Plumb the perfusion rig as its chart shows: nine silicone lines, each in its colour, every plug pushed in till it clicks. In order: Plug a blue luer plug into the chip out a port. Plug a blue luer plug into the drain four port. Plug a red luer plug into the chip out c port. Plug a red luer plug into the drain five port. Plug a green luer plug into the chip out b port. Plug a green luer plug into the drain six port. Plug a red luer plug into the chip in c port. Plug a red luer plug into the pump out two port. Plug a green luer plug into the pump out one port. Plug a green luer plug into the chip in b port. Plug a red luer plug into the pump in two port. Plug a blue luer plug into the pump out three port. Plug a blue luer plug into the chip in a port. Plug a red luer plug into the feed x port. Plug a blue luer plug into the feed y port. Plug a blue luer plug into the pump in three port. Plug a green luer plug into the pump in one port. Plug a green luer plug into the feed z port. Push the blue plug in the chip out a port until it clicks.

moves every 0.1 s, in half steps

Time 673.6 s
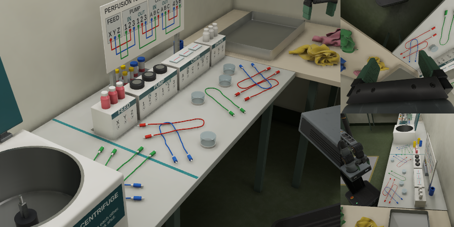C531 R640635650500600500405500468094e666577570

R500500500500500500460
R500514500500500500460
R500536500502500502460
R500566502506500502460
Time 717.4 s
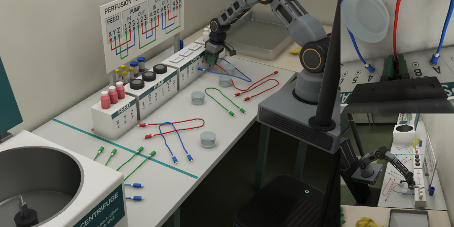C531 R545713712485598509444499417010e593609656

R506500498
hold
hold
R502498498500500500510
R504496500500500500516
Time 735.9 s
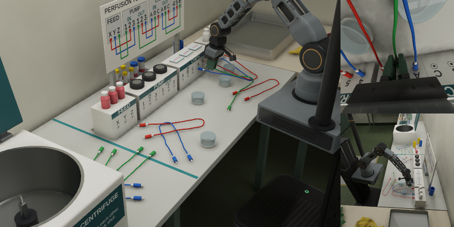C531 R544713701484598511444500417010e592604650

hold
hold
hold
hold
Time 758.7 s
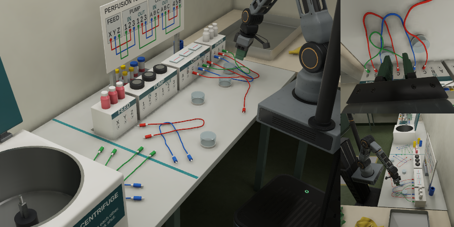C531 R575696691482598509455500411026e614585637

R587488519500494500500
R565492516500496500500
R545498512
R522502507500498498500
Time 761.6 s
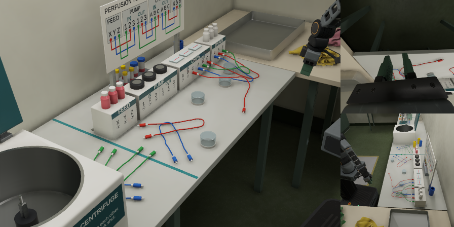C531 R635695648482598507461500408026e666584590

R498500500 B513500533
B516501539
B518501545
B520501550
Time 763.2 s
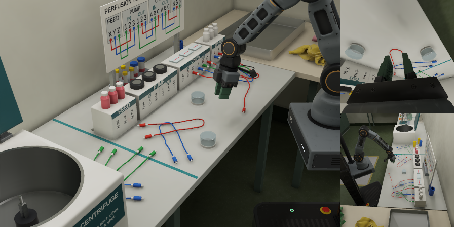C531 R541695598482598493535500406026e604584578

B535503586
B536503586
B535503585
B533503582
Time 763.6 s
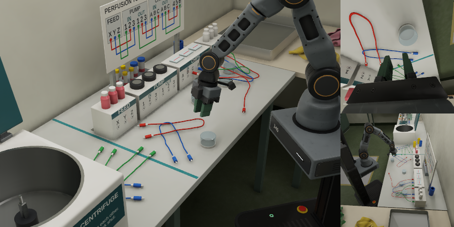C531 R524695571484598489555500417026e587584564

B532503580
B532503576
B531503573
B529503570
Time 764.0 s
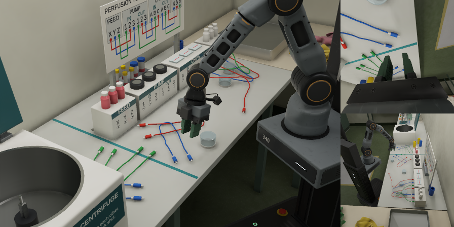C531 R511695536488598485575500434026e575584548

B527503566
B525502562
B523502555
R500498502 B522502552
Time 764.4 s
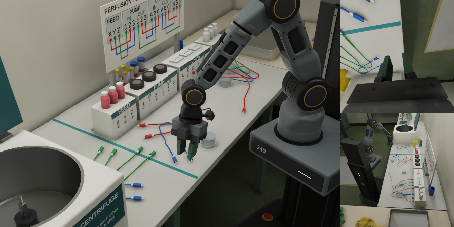C531 R508695510491598483586500449026e569584533

B519502547
B516502540
B514502535
B512502530
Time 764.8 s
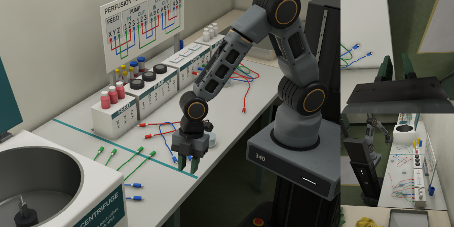C531 R509695492493598482592500461026e566584523

B509501522
R500500502 B506501515
R498500502 B503501510
hold
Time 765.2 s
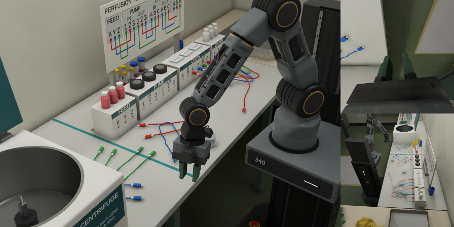C531 R509695485493598482594500465026e565584519

hold
hold
hold
hold
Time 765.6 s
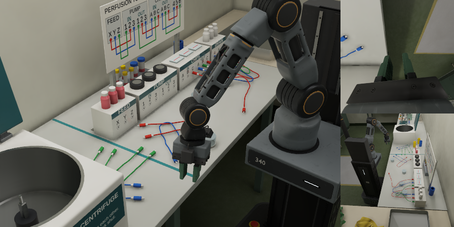C531 R509695485494598482594500465026e565584519

hold
hold
R509486520 B500500500
R518468541
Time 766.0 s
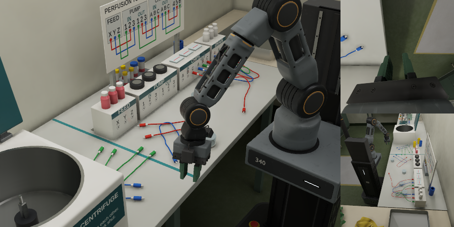C531 R510694486494598482594500466026e567583519

R530446566500498500500
R537434584
R541428598500498500500
R546430602502496500500
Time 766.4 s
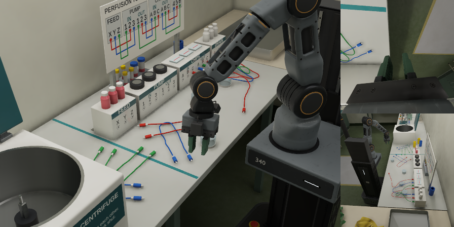C531 R517681502494598481594500467026e583577529

R548438606502496500500
R548446611
R551460617502496500500
R553472619
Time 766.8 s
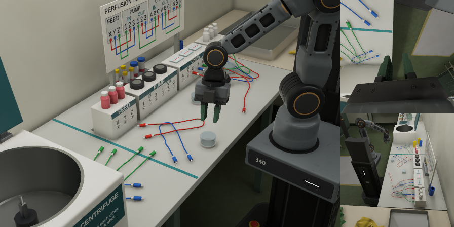C531 R527669526493598481595501469026e603577533

R553486621502496498500
R553494623502496498500
R553500621502496498500
R555500623502496498500
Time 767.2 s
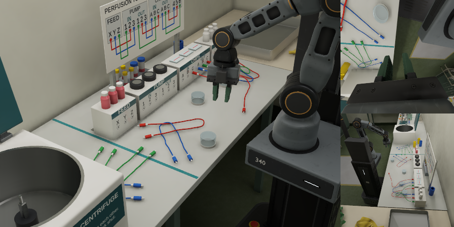C531 R537667548494598481596500471026e608577527

R555500625502496498500
R553504625502496500500
R553514623502496500500
R553526621502496498500
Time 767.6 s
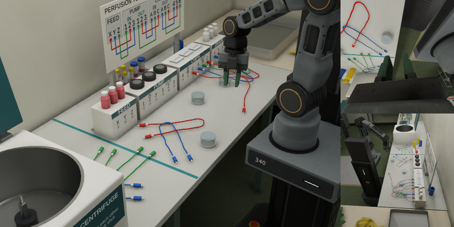C531 R548668573494598480597501474026e599576529

R551544617502496498500
R548560611502496498500
R544574602504496498500
R541586596504496500500
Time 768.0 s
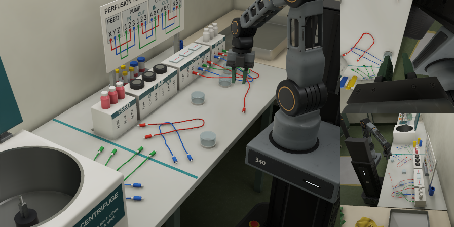C531 R560680599496598481597500477026e589578547

R539594592502496500500
R537594586
R532588576502498498500
R528574565
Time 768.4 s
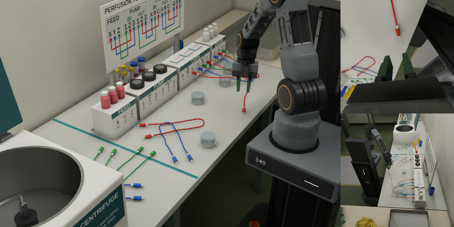C531 R568699616496598480598500479026e585587571

R519554549502498500500
R514540533
R507524518
R502514506
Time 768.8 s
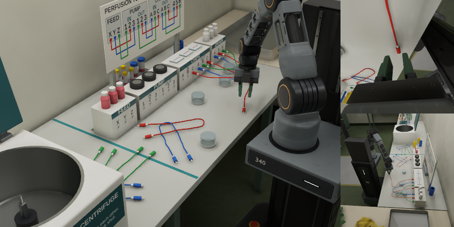C531 R571708624496598481598500480026e585593580

hold
hold
hold
R500520496
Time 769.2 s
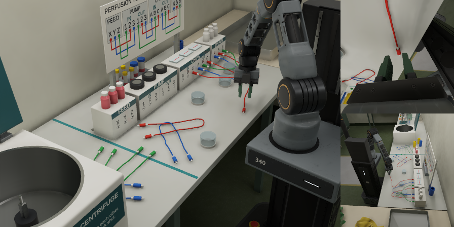C531 R571708624496598481598500480026e585593581

R500540492
R499552490
R499554490
R500544492
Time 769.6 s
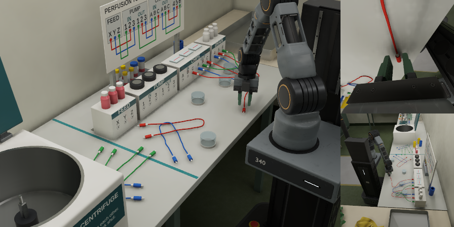C531 R571718622496598481598500480026e583598586

R500530496
R500518498
R500512498
R500508500500498500473
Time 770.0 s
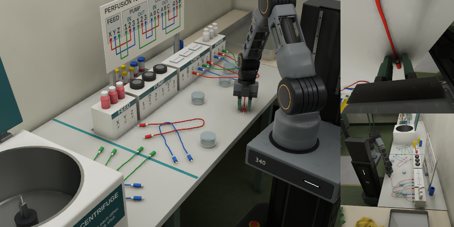C531 R571722621496598482598500480026e582600588

R500510500
hold
hold
hold
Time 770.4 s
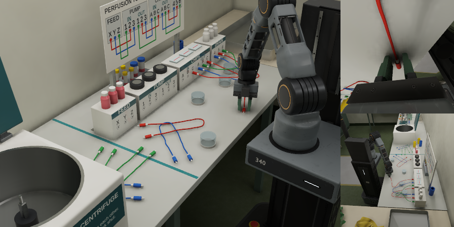C531 R571722621497598482598500480026e582600588

hold
hold
hold
hold
hold
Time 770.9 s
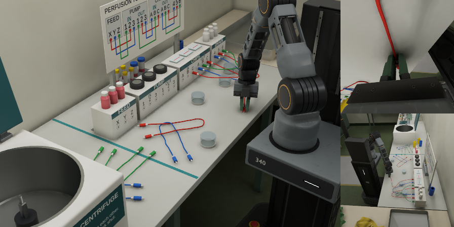C531 R571722622497598482598500480011e583600588

R500488500
R504464500498504500500
R518428503500520500500
R531404508500536500500
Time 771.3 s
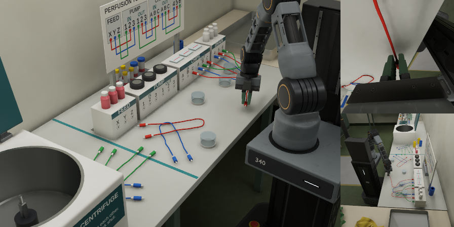C531 R572715622496598482597500475010e585596583

R529392516500552500500
R513398517500560500500
R469422522500566500500
R425450522498570500500
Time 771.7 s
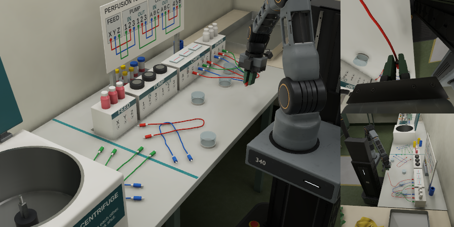C531 R572693626488598486574500433010e589587572

R397474522498574500500
R393490518500574502500
R393498516500574502500
R393500518500574502500
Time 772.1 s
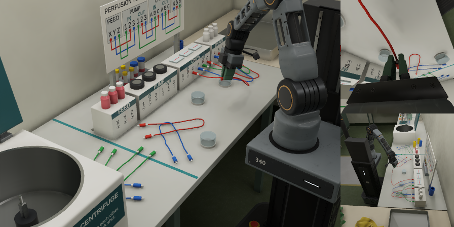C531 R549691630482598494529499404010e582587571

R393502518500574502500
R393504518500574502500
R389512520500572500500
R389522520500568500500
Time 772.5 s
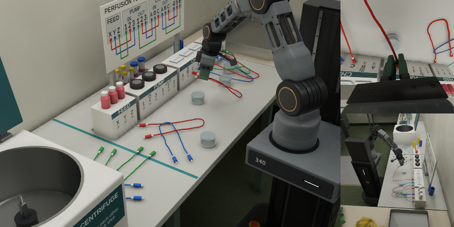C531 R527692634482598504476499403010e572591573

R395540522502562502500
R405558521502554502500
R425570520500536500500
R447572517500520500500
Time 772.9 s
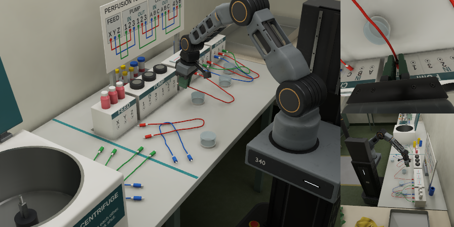C531 R509704639485598510446500416010e559602579

R471562512
R484546507
R490526505
R492510504
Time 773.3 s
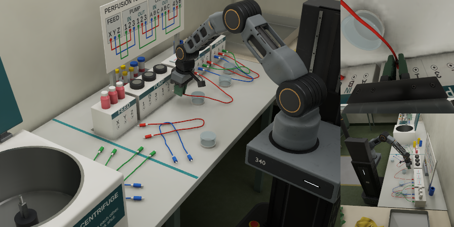C531 R505713640484598510444500417010e555610583

R494500504
hold
hold
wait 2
R492500502
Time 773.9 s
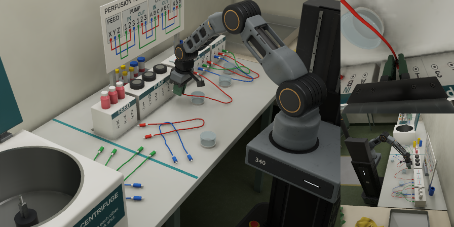C531 R505713640484598510444500417010e554611583

R484500505
R480502507
R483500511
R479498515
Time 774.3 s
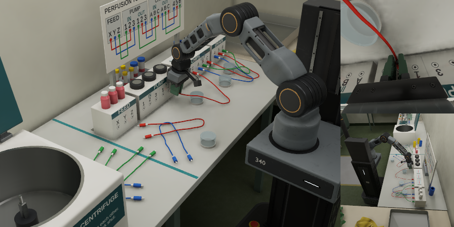C531 R501713642485598510444500417010e553613584

R471498518
R471500518
R473500518
hold
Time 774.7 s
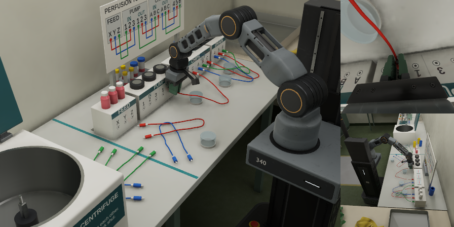C531 R500713643487599508444499417010e551616585

R479500515
R490500507
R500500500
R504500498
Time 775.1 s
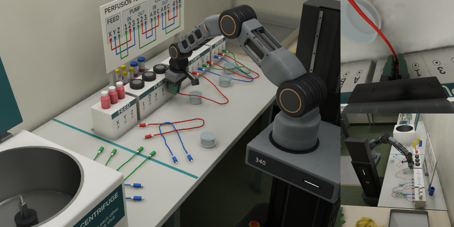C531 R500713643485598510444500417010e552615584

hold
hold
R502498498500500500510
R502494496500500500516
R505478490
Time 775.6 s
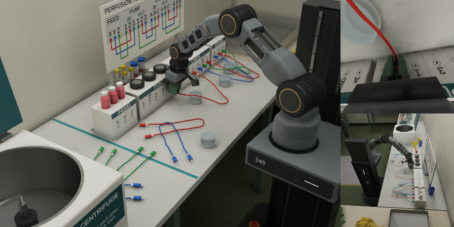C531 R500713643484598511444500417010e552614584

R509458475500502500500
R501444440500510502500
R485456411500520502500
R468482396500534500500
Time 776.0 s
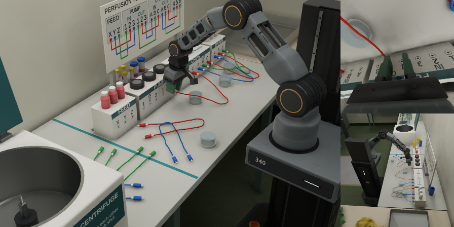C531 R498704630485598512436500423026e554605577

R462494390500546500500
R460500388498554500500
R458504392498560500500
R458504396498562500500
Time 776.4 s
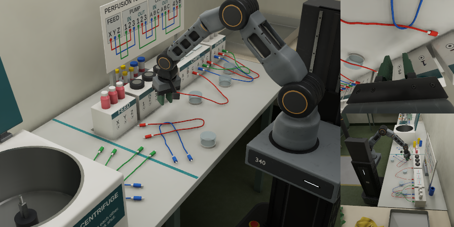C531 R489704606491598517411500455026e549600564

R458502394500564500500
R458504394500566500500
R458504396498566500500
R456504396498566500500
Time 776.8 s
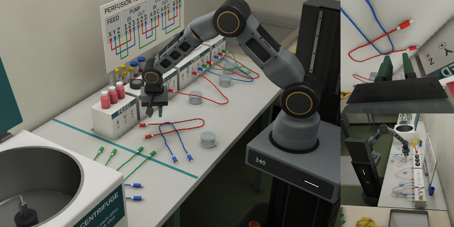C531 R481705584500598519400500500026e543601553

R454504392498564502500
R456508390500560502500
R456508394500554500500
R461508406498542500500
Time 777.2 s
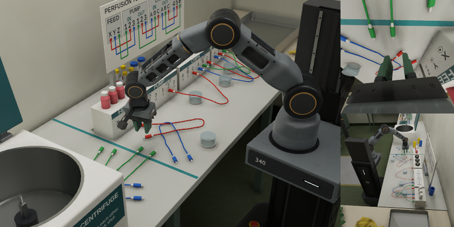C531 R471706562508598518408500540026e535605543

R466508420498530500500
R477506441498520500500
R484506459500512500500
R491506480
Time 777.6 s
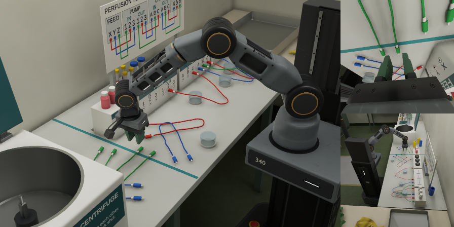C531 R466708551510598517415500552026e531610537

R496508494
hold
hold
hold
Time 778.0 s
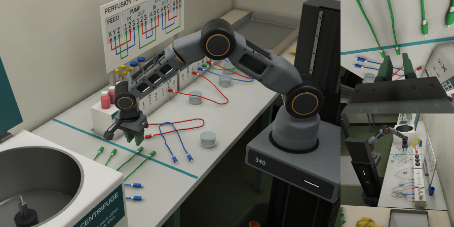C531 R466708550510598517415500552026e531611537

R502518504
R505538510
R507554512500502500500
R505554512
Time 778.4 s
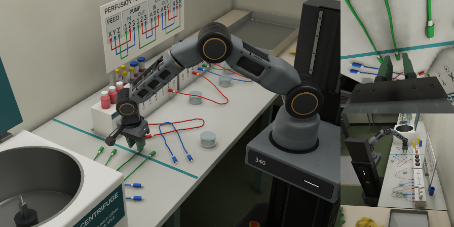C531 R467717552511598516415500553026e529614538

R504544508
R502530504
R502518502
R500512502
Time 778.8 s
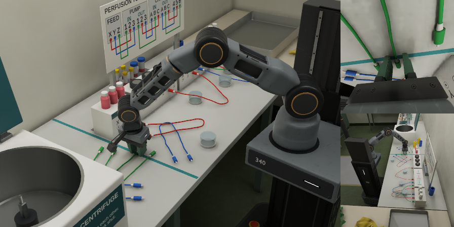C531 R468722553510598516415500553026e527618539

hold
hold
R500508500500500502473
hold
hold
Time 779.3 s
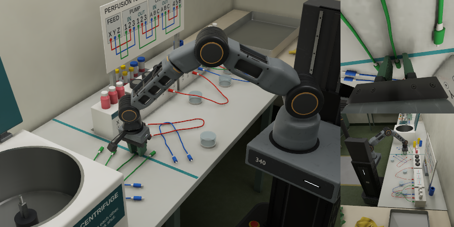C531 R468722553510598516415500553025e527617539

hold
hold
hold
hold
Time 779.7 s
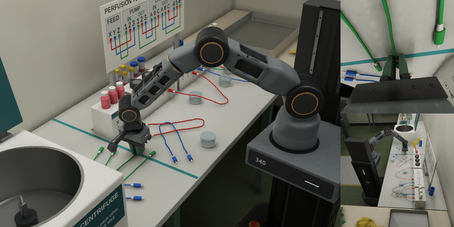C531 R468722553509598516415500552011e527617539

hold
R502488494
R507466482502498500500
R515446451500490500500
R526440420500482498500
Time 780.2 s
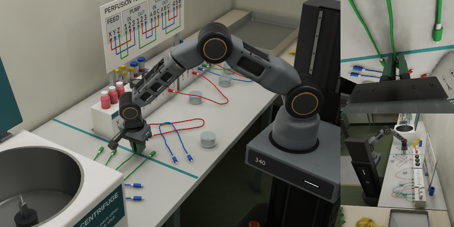C531 R469718550509598516414499551011e530612536

R532444398500476498500
R536450390500474500500
R538454386500470500500
R538454386500466498500
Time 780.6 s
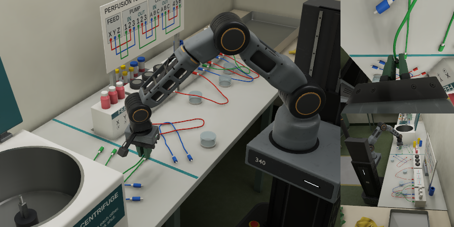C531 R475706529506598518407499536011e538601525

R538452392500462498500
R541450412498460500500
R533458486498460500500
R522470567500458498500
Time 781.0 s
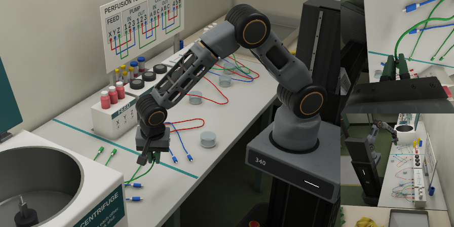C531 R484696509501598519400499508011e548593519

R506484616500458498500
R499494626500458500500
R495500628502456500500
R495502628502456500500
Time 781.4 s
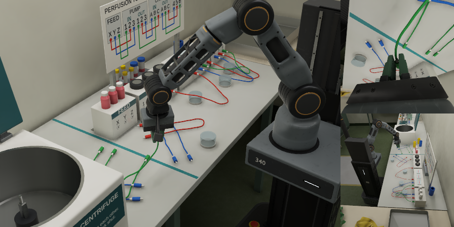C531 R485693535495598518404500473011e552589530

R495500628502456500500
R497498626502458500500
R497500628502458500500
R495500628500460500500
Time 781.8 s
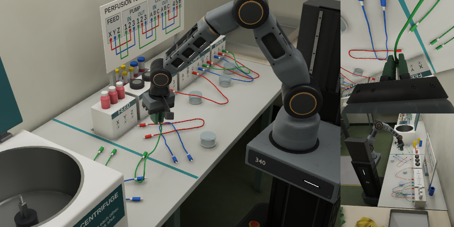C531 R484693562490598516417500445011e553589541

R495500628500464500500
R499502630502466500500
R509508626502468500500
R517516623502470500500
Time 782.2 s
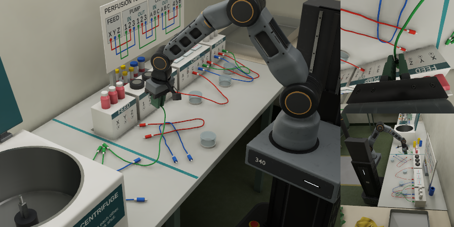C531 R485694589486598512433500426011e552593554

R531524622500474500500
R542532616500480500500
R552542605
R558548599
